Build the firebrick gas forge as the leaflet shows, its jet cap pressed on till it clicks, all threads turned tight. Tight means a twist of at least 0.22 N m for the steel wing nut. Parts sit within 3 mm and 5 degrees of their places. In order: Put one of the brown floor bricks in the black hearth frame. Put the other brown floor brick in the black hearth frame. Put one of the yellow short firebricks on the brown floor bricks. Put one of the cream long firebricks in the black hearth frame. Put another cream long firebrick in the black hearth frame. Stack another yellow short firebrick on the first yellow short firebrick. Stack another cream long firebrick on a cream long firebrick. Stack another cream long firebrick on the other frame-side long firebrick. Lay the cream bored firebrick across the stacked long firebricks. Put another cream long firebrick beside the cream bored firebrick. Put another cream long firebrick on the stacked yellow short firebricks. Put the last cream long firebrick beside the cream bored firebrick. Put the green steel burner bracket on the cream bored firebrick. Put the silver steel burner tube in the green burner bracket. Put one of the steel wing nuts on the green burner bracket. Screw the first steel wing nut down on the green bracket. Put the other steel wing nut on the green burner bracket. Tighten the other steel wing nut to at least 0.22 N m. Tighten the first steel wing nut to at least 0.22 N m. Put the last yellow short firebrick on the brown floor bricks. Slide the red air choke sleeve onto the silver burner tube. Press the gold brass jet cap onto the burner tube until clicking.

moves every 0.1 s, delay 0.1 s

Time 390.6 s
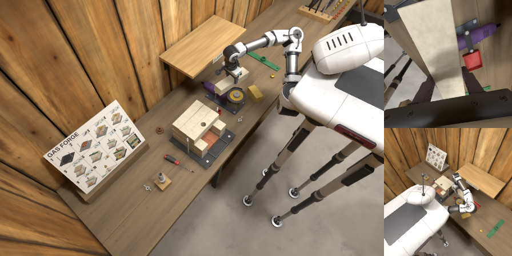C558 R551744484517597519435496576056e621691512

R483504452499496499500e455502498
R483504451499496499500e455497493
R483504451499496499500e450507494
R483505451499496499500e449508492
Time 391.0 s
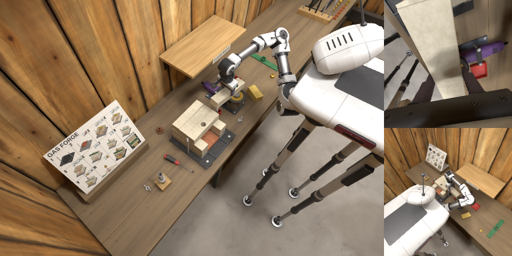C558 R544746463516597519431498572056e600692511

R483507452498496499500
R484508451498496499500
R484509452499496499500e451507480
R484511452499496499500e449517479
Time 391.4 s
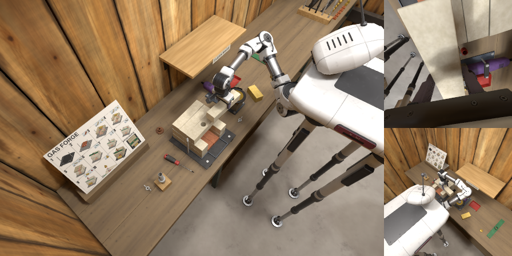C558 R537750442517597518427501568056e579694502

R483514453499497499500e452515475
R483516456500498499500
R482520463500498500500
R481523472501498501500
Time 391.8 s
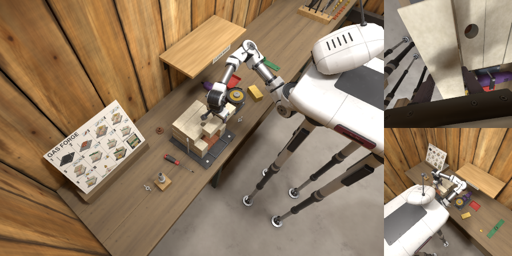C558 R530757423518597518424502565056e560699490

R483524484
R488520493501499501500
R494511499
R498502500501500501500
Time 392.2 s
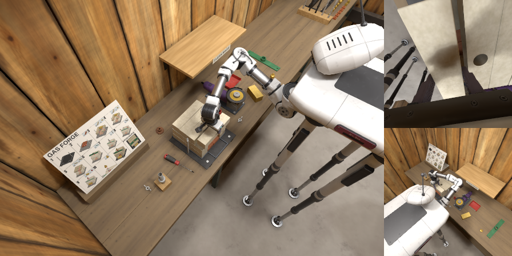C558 R524767416517597520423500564056e554703485

hold
hold
R501501500
R502504499
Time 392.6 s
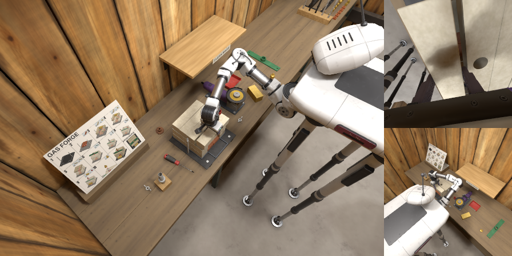C558 R524767416516597520423499564056e554702485

R502508499
R501510499
R501511500499500499500
R500509500
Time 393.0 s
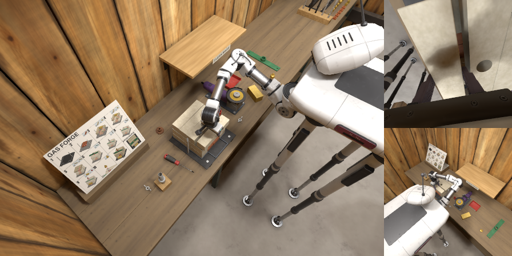C558 R524771416516597520423500564056e553705485

R500505500500500500500
hold
hold
R501500500500500500510
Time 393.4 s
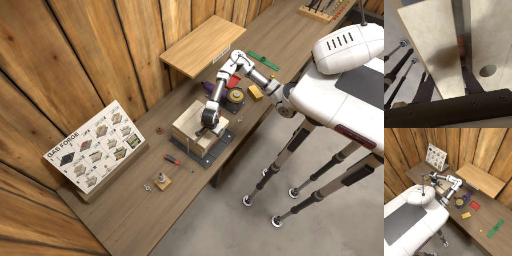C558 R524774416517597520423500564056e553705485

R501500500500500500508
hold
R500500500
R500498501502500503500
